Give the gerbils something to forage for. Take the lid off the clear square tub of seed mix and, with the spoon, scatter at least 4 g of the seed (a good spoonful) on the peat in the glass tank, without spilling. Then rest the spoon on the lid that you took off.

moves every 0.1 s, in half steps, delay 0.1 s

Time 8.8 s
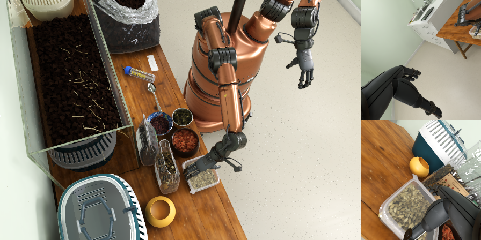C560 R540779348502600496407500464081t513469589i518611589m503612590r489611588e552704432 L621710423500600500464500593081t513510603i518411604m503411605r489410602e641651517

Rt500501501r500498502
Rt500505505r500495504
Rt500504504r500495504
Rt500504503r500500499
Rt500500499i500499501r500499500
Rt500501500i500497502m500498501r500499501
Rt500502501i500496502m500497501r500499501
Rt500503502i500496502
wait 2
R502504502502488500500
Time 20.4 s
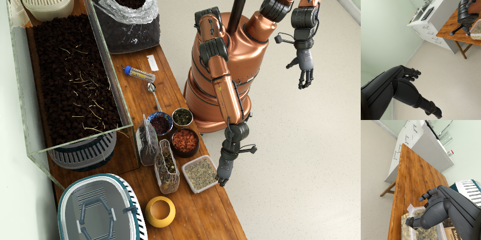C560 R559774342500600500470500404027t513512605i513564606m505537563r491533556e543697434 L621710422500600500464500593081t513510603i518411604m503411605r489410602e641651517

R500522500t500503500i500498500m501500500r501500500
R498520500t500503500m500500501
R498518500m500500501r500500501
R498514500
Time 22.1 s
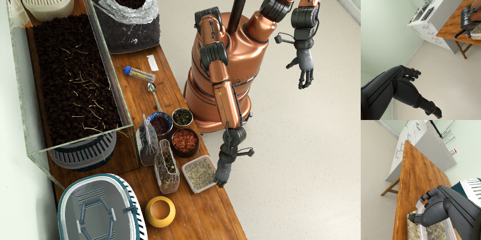C560 R559780342500600500471500404016t513520605i513559606m505537562r491533556e543700433 L621710422500600500464500593081t513510603i518411604m503411605r489410602e641651517

Rt500505500i500494500
Rt499504500i500494500
Rt499505500i500494500
Rt500505500i501493500
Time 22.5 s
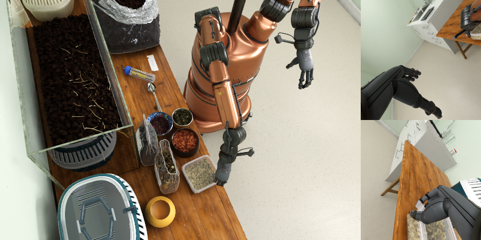C560 R559780342500600500471500404006t513526605i513552606m505537562r491533556e543700433 L621710422500600500464500593081t513510603i518411604m503411605r489410602e641651517

Rt500505500i501493500
Rt500505500i501493500
Rt500502499
Rt501513495i502485494m500500499r500501499
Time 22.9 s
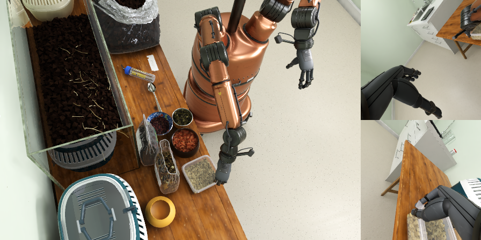C560 R559780342500600500471500404001t513529605i514548607m505537562r491533556e543700433 L621710422500600500464500593081t513510603i518411604m503411605r489410602e641651517

Rt503526488i505475487m500500497r500500497
Rt505534482i507470481
Rt504533483i506474483m500500497r500500498
R500498500t504530485i505479486m500500497r500500498
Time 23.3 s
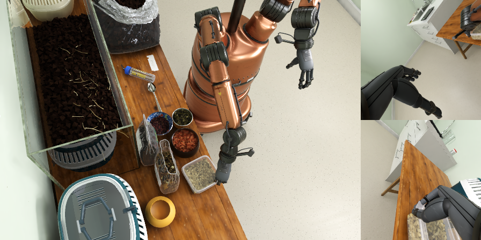C560 R559780342500600500471500404000t512533603i515538603m505537560r491534553e543700433 L621710422500600500464500593081t513510603i518411604m503411605r489410602e641651517

Rt505528485i504481488r500500498
Rm500500497r500500498
hold
Rt508527486i505479487m500500498r500500498
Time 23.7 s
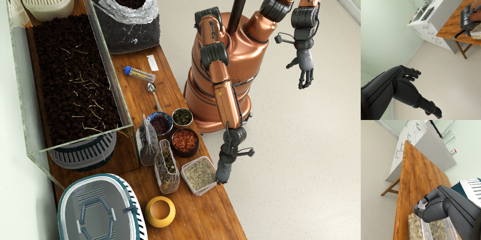C560 R559780342500600500471500404000t510535602i515539603m505537557r491534551e543700433 L621710422500600500464500593081t513510603i518411604m503411605r489410602e641651517

Rm500500498r500501498
Rt510522490i504482490m500500498
R500498502500498500500t509514495i502490495m500500498r500501498
R504498502t509509497i501495498m500500498r500501498
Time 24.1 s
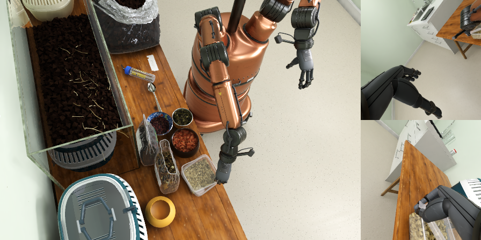C560 R559780342500600500471500404000t509536602i515539603m505538554r491535549e543700433 L621710422500600500464500593081t513510603i518411604m503411605r489410602e641651517

R508500501500496500500t509507498i501496499
R512500503500494500500t507506498i500497499r500501499
R510500503500492500500t505503500i500498500
R508498501500494500500i500497499m500500501
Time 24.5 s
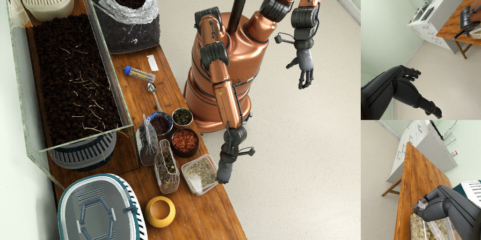C560 R560780342500600500474500403000t512534603i515542605m505538553r491536547e543699433 L621710422500600500464500593081t513510603i518411604m503411605r489410602e641651517

R504500502t503502500i500498500m500500502r500500501
Rm500499503r500499502
Rm500499503r500499503
Ri501495498
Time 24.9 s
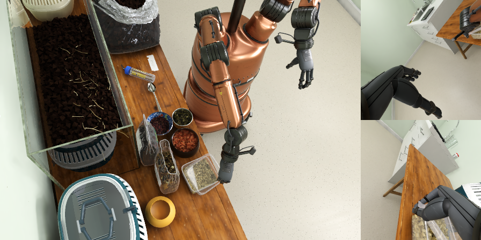C560 R562780343500600500477500403000t514533604i514544606m505537554r491535548e543699433 L621710422500600500464500593081t513510603i518411604m503411605r489410602e641651517

hold
R500498502500496500500
R503498508500490500500t500504499i500498499m500500502
R503500514500482500500
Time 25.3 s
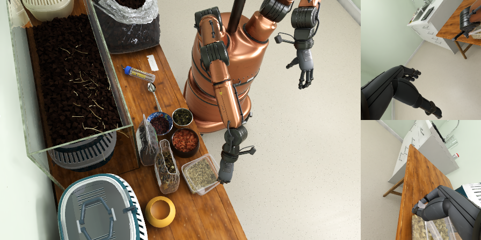C560 R562780343500600500479500402000t514533604i514543605m505537556r491535550e543698433 L621710422500600500464500593081t513510603i518411604m503411605r489410602e641651517

R504500520500474500500r500500501
R502500524502470500500
R500500524502470500500i501496499
R500500524500470500500
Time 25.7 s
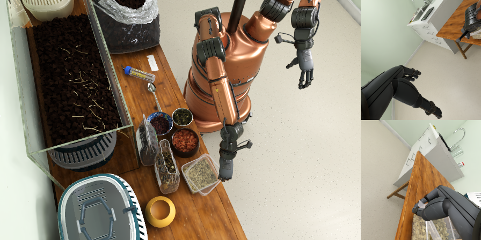C560 R562780347500600500498500400000t514533604i514544605m505537557r491535551e537695435 L621710422500600500464500593081t513510603i518411604m503411605r489410602e641651517

R498500526500470500500
R496502526502470500500
R496502524502470500500
R496502524502470500500e445512509
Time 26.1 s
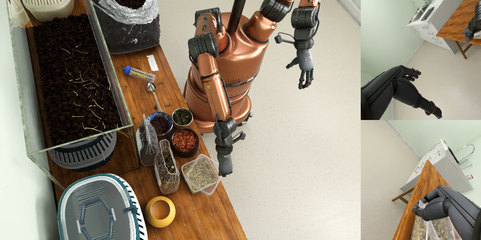C560 R562780352500600500520500402000t514533604i514544605m505537557r491535551e529693437 L621710423500600500464500593081t513510603i518411604m503411605r489410602e641651517

R494502525502468500500
R490502525502468500500
R492502525502470500500
R492502523500472500500i500495498r500500499
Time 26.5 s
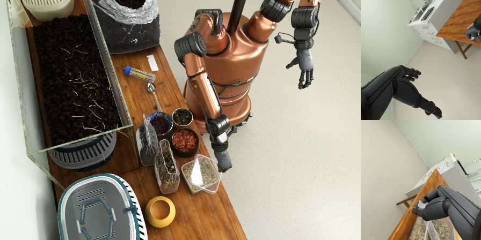C560 R561780357500600500542500409000t513533604i514544605m505537557r491535551e517697440 L621710422500600500464500593081t513510603i518411604m503411605r489410602e641651517

R493502517500478500500t501505498m500500499
R495502510502486500500
Rr500500499
hold
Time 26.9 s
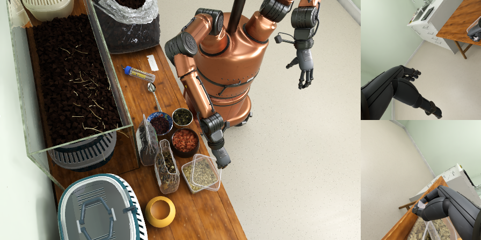C560 R559780360500600500554500416000t514533604i514543605m505537556r491535550e511700441 L621710423500600500464500593081t513510603i518411604m503411605r489410602e641651517

hold
Rt500503499i500497499
Rt500501500i500499500
Rt500499500i500501500
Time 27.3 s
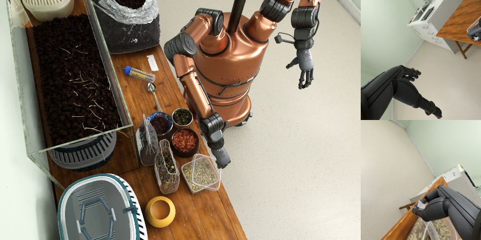C560 R559780360500600500554500416000t514533604i514544605m505537556r491535550e511700441 L621710422500600500464500593081t513510603i518411604m503411605r489410602e641651517

Rt500497500i500503500
Rt500495500i499505500
Rt500484500i499518500m500500502r500499503
Rt500484500i499516500m500501504r500499504
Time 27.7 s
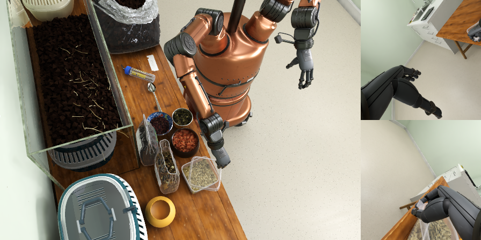C560 R559780360500600500554500416004t513526604i513550605m505537556r491535550e511700441 L621710422500600500464500593081t513510603i518411604m503411605r489410602e641651517

Rt499491500r500499504
Rm500501503r500500503
Rm500500502r500500502
hold
Rr500500501
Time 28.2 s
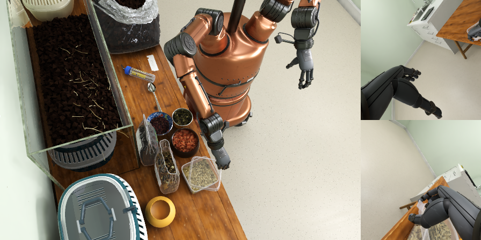C560 R559780360500600500554500416020t513517604i513562605m505537561r491534555e511700441 L621710422500600500464500593081t513510603i518411604m503411605r489410602e641651517

Rm500500501
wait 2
R506498505m500499501
R515498511
R526498518500496506500
R534496521501490514500
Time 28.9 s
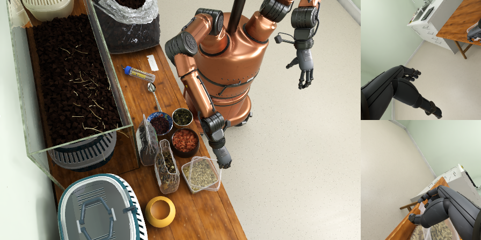C560 R562780363498600500555501417020t513517604i513562605m505536562r491534555e514697441 L621710422500600500464500593081t513510603i518411604m503411605r489410602e641651517

R532492517504480526500
R523492512507470538500
R519490508510466543500
R517490509510466543500
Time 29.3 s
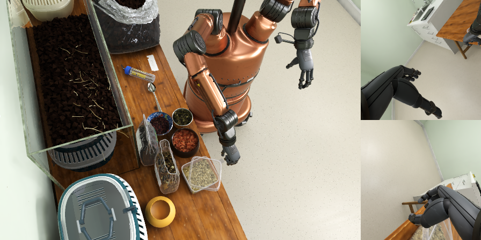C560 R567779366474596502568520430019t513517604i513562605m505536562r491534555e522695438 L621710422500600500464500593081t513510603i518411604m503411605r489410602e641651517

R517492509510466543500
R517492509508468544500
R517492511508466546500
R515492509508466544500
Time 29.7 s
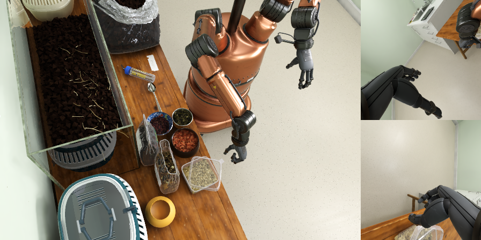C560 R569777367444583497573547450019t513517604i513562605m505536562r491534555e534696435 L621710422500600500464500593081t513510603i518411604m503411605r489410602e641651517

R515496509510466543500e553516488
R510498505510468543500
R506500503508468544500
R504500504508466544500
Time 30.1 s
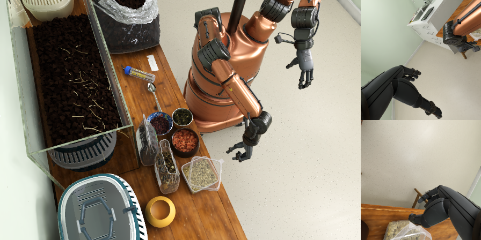C560 R571776368423562485563572472019t513517604i513562605m505536562r491534555e545699433 L621710422500600500464500593081t513510603i518411604m503411605r489410602e641651517

R502502504508466546500
R500504502508466546500
R500502500510466543500
R498502502510466543500
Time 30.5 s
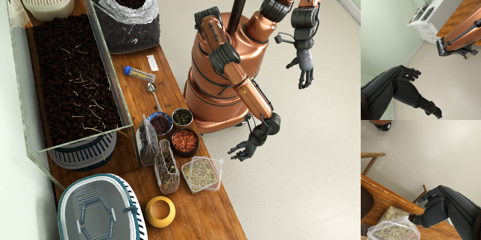C560 R571776368413536466541591491019t513517604i513562605m505536562r491534555e555702433 L621710422500600500464500593081t513510603i518411604m503411605r489410602e641651517

R498504502508466544500
R498504502507468542500
R498504500507474534500
R498502502504482526500
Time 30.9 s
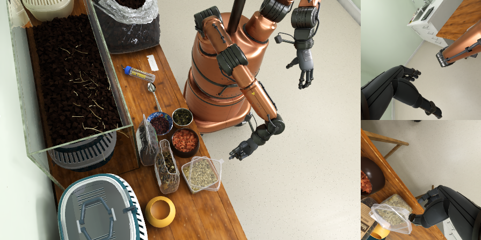C560 R570776368416513447514599504019t513517604i513562605m505536562r491534555e561704433 L621710422500600500464500593081t513510603i518411604m503411605r489410602e641651517

R498500502501490514500
R500500500500496504500
hold
hold
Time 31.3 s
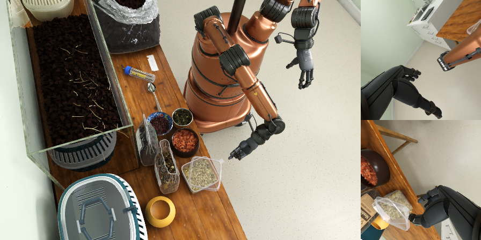C560 R570776367418509443507600505020t513517604i513562605m505536562r491534555e563704434 L621710422500600500464500593081t513510603i518411604m503411605r489410602e641651517

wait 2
Rt500499501i500501501m500500501
Rt500493502i501508502m499501510
Rt500484501i502516501m499509527
Rt500477499i504520499m498533539
Rt500479497i505517498m500550532
Ri504511498m501538517
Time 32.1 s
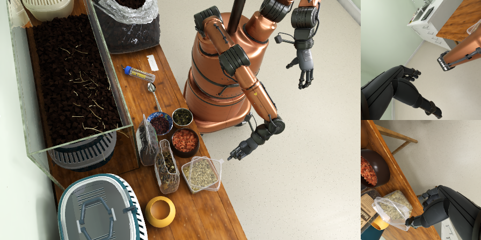C560 R570776367418509443507600505055t512499605i516580606m504553597r491534555e563704434 L621710422500600500464500593081t513510603i518411604m503411605r489410602e641651517

Ri503507498m501524502
Rm501511499
hold
Ri501501500
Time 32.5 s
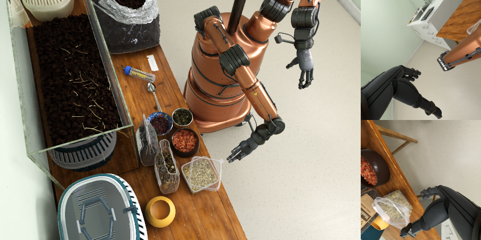C560 R570776367418509443507600505081t512490603i519589604m505587605r491534555e563704434 L621710422500600500464500593081t513510603i518411604m503411605r489410602e641651517

hold
hold
hold
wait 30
R494500497t500509501i500493501m500493500
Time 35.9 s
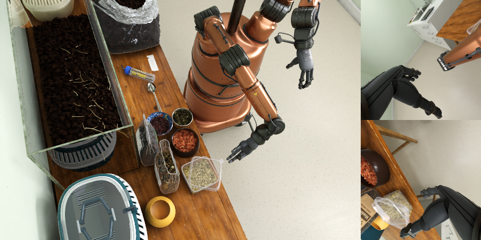C560 R570776367418509443507600505081t512490603i520589604m505589605r491534555e563704434 L621710422500600500464500593081t513510603i518411604m503411605r489410602e641651517

R485502493t500517501i500485501m500487500e488504495
R477502488t500517501m500487500e483506493
R475502486t500514501i500488500m500487501
R475502484t500513500i500488500m500487500
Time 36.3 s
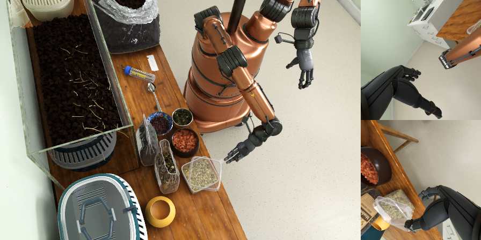C560 R566777366418509443507600505058t512505604i520575605m505577605r491534555e560705433 L621710422500600500464500593081t513510603i518411604m503411605r489410602e641651517

R475500484t500512500i500488500m500488500
R477500486t500511500i500488500m500488500
R481500488t500503500i500495500m500494500
R481500490t501507499i499496499m500496499r500500499
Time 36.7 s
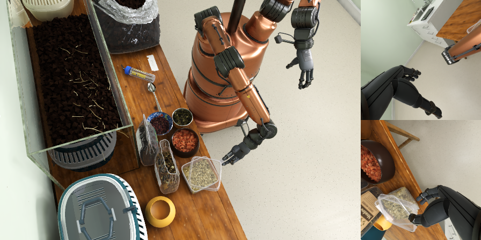C560 R561777362418509443507600505030t512519605i520561605m505561605r491534555e557705432 L621710422500600500464500593081t513510603i518411604m503411605r489410602e641651517

R481500490t500502500i500496500m500496500r501500500
R485498489t500503500i500496500m500496500
R491498493t501509498i500495499m500495499r500500499
Rt500501500i500499500m500498500r499500500
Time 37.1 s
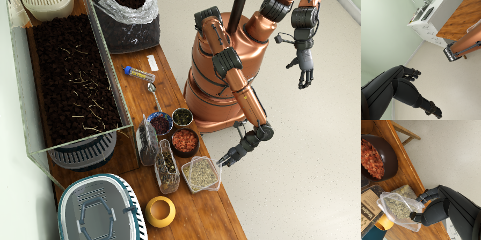C560 R558777360418509443507600505021t513523604i520556605m505557605r492534555e556706432 L621710422500600500464500593081t513510603i518411604m503411605r489410602e641651517

R498500500t501508498i500496499m500496499r499500499
Rt499496501i500502501m500501501r500500501
Ri500501501m500501501
Rt499500501i500497501m500497501
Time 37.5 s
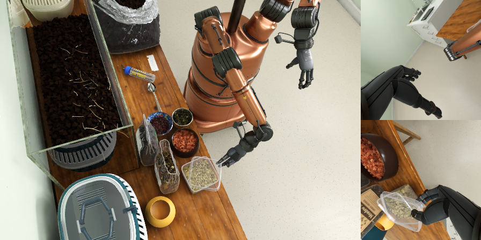C560 R558777360418509443507600505019t513525604i520556605m505556605r492534555e556706432 L621710422500600500464500593081t513510603i518411604m503411605r489410602e641651517

hold
Ri500494500m500495500
Rt500504501i500494500m500495500
Rt500504501i500494500m500495500
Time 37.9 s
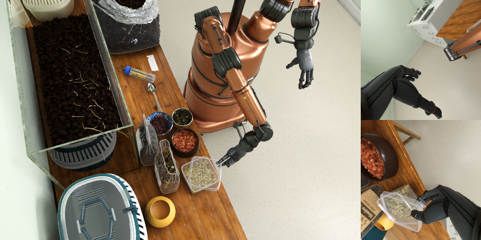C560 R558777360418509443507600505011t512527604i520550606m505551606r492534555e556706432 L621710422500600500464500593081t513510603i518411604m503411605r489410602e641651517

Rt500504500i500493500m500495500
Rt500507499i500493499m500494499
Rt500507499i500495499m500494499
Rt500502499m500499499
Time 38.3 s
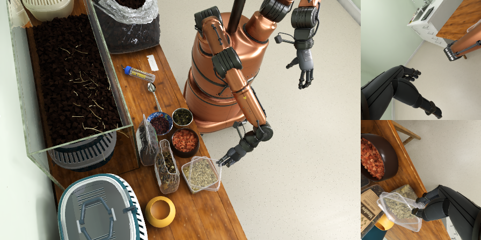C560 R558777360418509443507600505001t512531605i521544606m505545605r492534555e556706432 L621710422500600500464500593081t513510603i518411604m503411605r489410602e641651517

Rt502514495i498492497m500495497r500500499
Rt503525488i496487494m499490494r500500497
Rt505532483i495484492m499486492
Rt504530483
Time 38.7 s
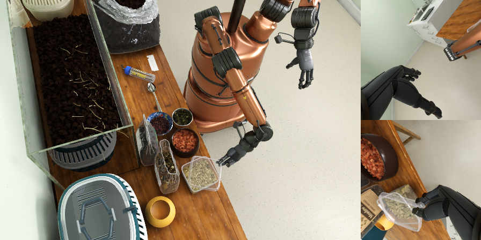C560 R558777360418509443507600505000t512533604i521543606m505545605r492534554e556706432 L621710422500600500464500593081t513510603i518411604m503411605r489410602e641651517

Rt505530483i495483492r500500498
R500496500498500504500r500500498
R500492500497500506500t505529484m500486492r500500498
R502488502493500509500
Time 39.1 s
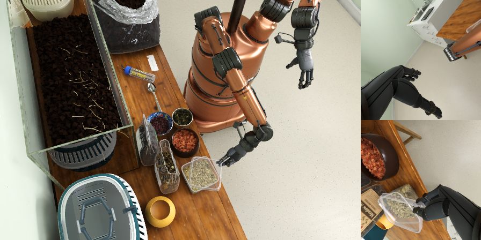C560 R558777360418507443506600504000t512534604i519544606m504544605r492534551e556706432 L621710422500600500464500593081t513510603i518411604m503411605r489410602e641651517

R502484502491500511500i496482491r500500498
R502478502491500513500
R502474502491500513500
R504470502491500513500r500501498
